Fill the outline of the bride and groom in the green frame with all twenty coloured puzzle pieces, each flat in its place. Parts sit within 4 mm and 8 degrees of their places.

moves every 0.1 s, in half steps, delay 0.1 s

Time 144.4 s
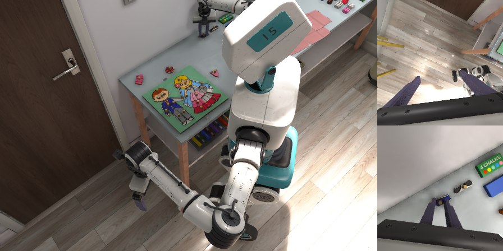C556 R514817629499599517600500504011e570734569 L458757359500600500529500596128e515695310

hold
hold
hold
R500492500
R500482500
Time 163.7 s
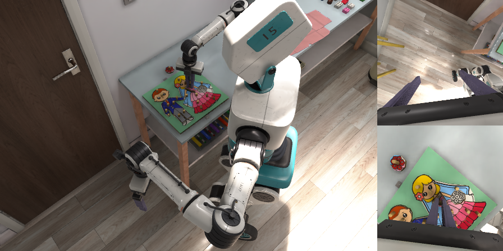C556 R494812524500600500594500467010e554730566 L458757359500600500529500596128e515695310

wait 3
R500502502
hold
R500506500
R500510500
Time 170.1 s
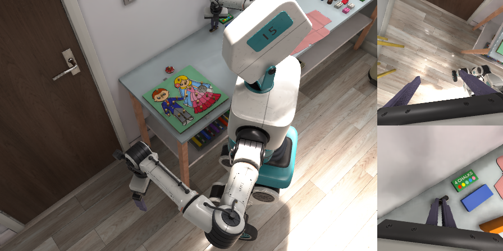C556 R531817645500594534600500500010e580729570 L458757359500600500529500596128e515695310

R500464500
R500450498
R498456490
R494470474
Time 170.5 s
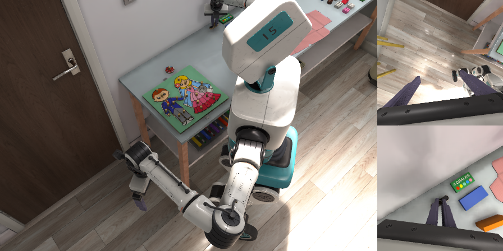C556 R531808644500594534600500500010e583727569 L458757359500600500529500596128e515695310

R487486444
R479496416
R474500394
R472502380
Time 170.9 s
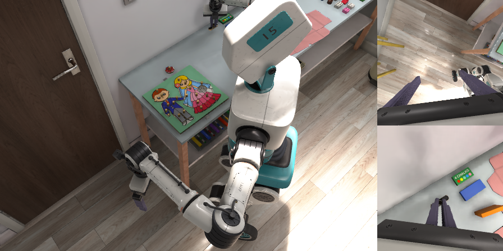C556 R528805630500594535600500500010e591726568 L458757359500600500529500596128e515695310

R472502376
R472502376498500500500
R472502376
R470502373
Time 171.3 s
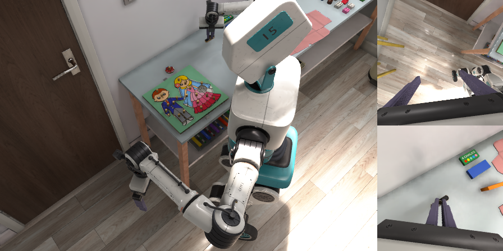C556 R522805607500594535600500500010e594726568 L458757359500600500529500596128e515695310

R470502373
R470502375
R470502375e444500507 Le500500500
R470502375
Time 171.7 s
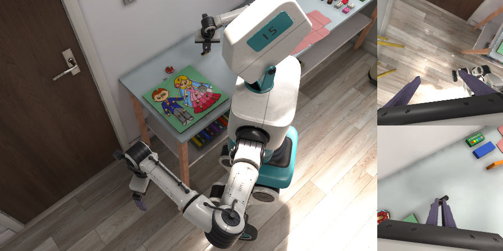C556 R516805580500594535600500500010e588727569 L458757359500600500529500596128e515695310

R470500375
R472502376
R472502376
R470500375e384504480
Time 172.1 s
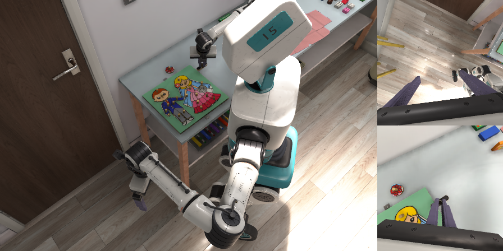C556 R508805549500594535600500500010e565729569 L458757359500600500529500596128e515694310

R470500377
R470500377
R472502376
R470500375
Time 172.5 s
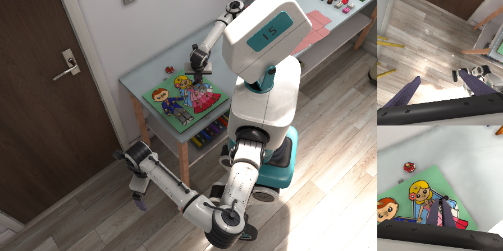C556 R502805522500594535600500500010e538731559 L458757359500600500529500596128e515694310

R472500376e387496418
R470500375e394482406
R470500377e406472400
R472502382498498500500e422482399
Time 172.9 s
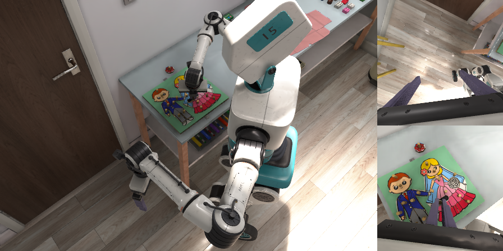C556 R496805495500594535600500500010e515728539 L458757359500600500529500596128e515694310

R476502400
R481506420
R491518452
R494530480
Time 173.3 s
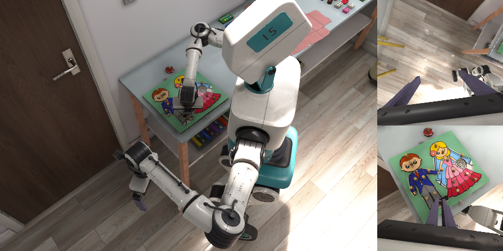C556 R491807475500594535600500501010e505730523 L458757359500600500529500596128e515695310

R498528494
R500518500
R500508502
hold
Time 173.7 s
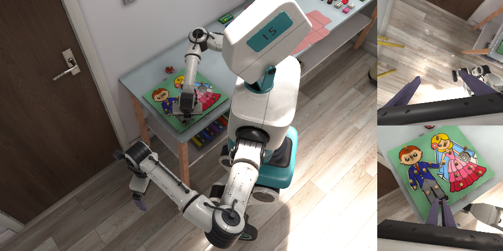C556 R491812473500594534600500501010e505732522 L458757359500600500529500596128e515695310

R500500500
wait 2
R500502498
hold
R500506500
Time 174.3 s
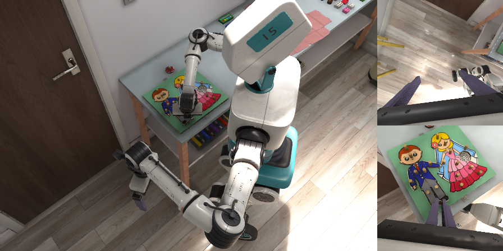C556 R491812473500594534600500501010e505732522 L458757359500600500529500596128e515695310

R500508500
R500510500
R500510500
R500508500
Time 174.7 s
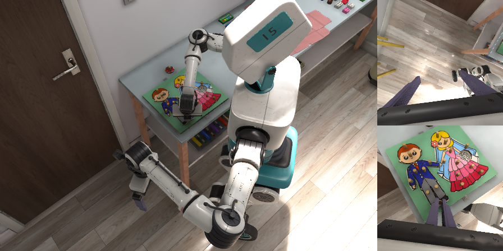C556 R491814473500594534600500501010e505733522 L458757359500600500529500596128e515695310

R500506500
hold
hold
R500500500500500500517
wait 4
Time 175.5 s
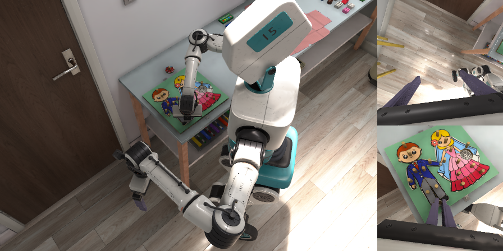C556 R491815473500594534600500501010e505734522 L458757359500600500529500596128e515695310

hold
hold
hold
hold
R500496500
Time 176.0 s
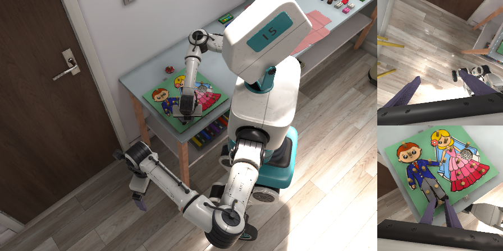C556 R491815473500594534600500501027e505734522 L458757359500600500529500596128e515695310

R500488500
R500476500
R500468502
R496474514498500500500
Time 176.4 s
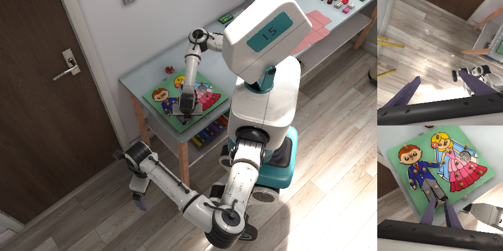C556 R491810473500594534600500501027e505731523 L458757359500600500529500596128e515695310

R491488530496500500500
R483496560492500500500
R475500586490500500500
R468500605488500500500
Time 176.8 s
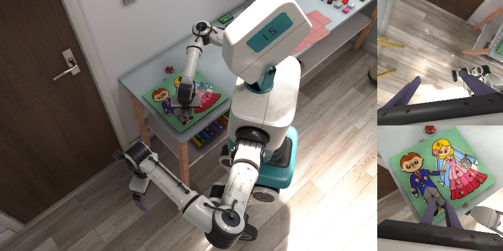C556 R487809486500596529600500501027e512729535 L458757359500600500529500596128e516695310

R466502613488500500500
R466502617488500500500
R468502617488500500500
R466500617488500500500
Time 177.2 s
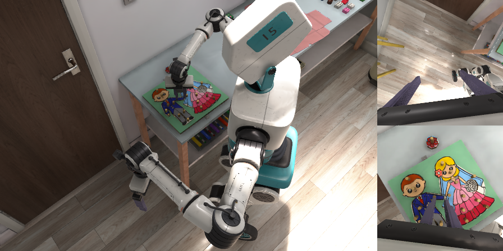C556 R480809511500598519600500501027e529728553 L458757359500600500529500596128e516695310

R466500615488498500500
R466502615488498500500
R466502615488500502500
R468502615488500502500
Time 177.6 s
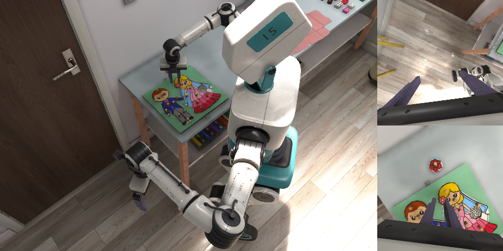C556 R472809536500600509600500501027e540728560 L458757359500600500529500596128e516695310

R468502613488498500500e514500506
R470500600490498500500e496498498
R477502580492498500500
R485506550
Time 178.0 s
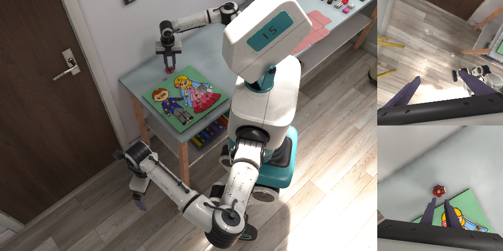C556 R467809556500600501600500502027e541728561 L458757359500600500529500596128e515694310

R492510526500500502500
R496510508
R498508502
hold
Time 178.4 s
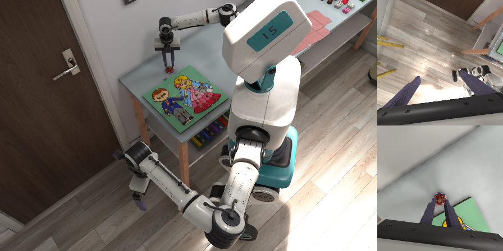C556 R465811562500600500600500502027e539730560 L458757359500600500529500596128e515694310

hold
hold
R500504500
R500512498
R500522498
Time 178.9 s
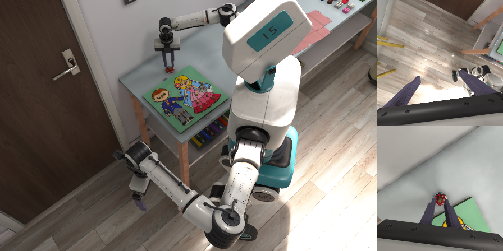C556 R465812562500600500600500502027e539730560 L458757359500600500529500596128e515694310

R500528500
R500524500
R500514500500500500473
R500506500
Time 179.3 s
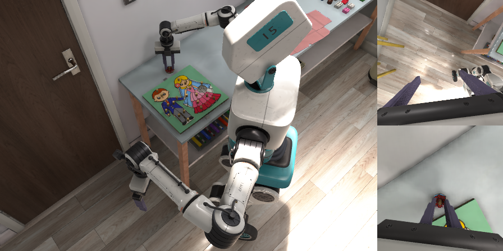C556 R465817561500600500600500502027e538732559 L458757359500600500529500596128e515694310

hold
hold
hold
hold
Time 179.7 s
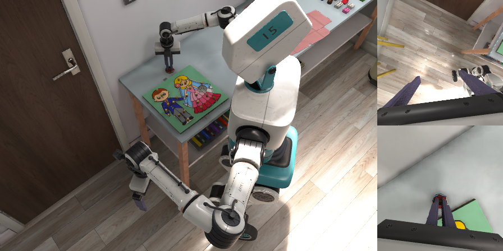C556 R465818561500600500600500502010e538733559 L458757359500600500529500596128e515694310

hold
R500494500
R500484500
R500466500
R502452498
R506454494500502500500
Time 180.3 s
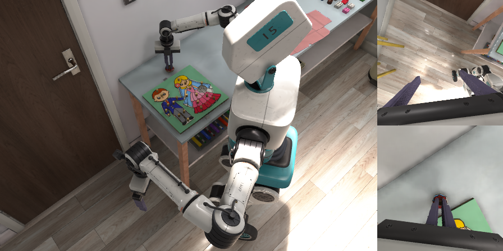C556 R465813561500600500600500502010e540730560 L458757359500600500529500596128e515694310

R514466488500506498500
R535482471500512498500
R559496451498520500500
R577502433498526500500
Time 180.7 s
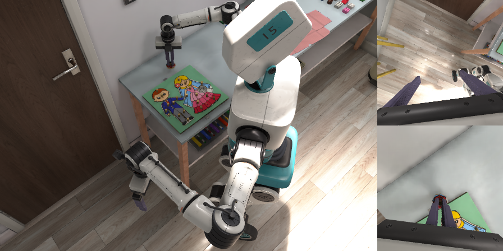C556 R471806556500600501600500495010e547728564 L458757359500600500529500596128e515694310

R587502423498530498500
R593500420498532498500
R595500420498532498500e556494515
R593502422498532498500e548494511
